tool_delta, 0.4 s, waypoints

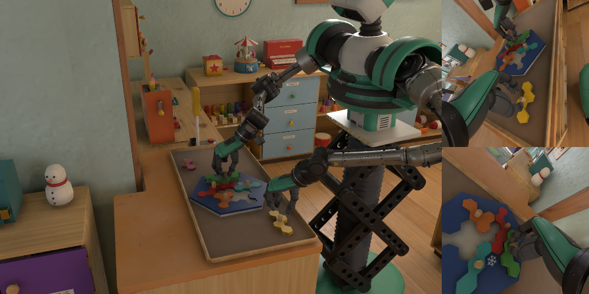R 6 649 1149, -3 100 8, -98 -2 -20, 7, tips 15 35 124, 23 54 125, 6 58 126, -10 41 63, -21 39 57. L 168 643 930, -1 100 2, 80 1 -61, 27, tips 15 -26 125, 24 -68 126, 6 -68 126, -10 -41 65, -22 -39 59. Base. Camera 1485, -1 43 90, 100 2 0

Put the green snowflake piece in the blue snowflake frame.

R503502504500493506496t500503499i500499500m500497499r500500500l500500500 L499502520500500500501t500500500i500500500m500500500r500500500l500500500 B500500500
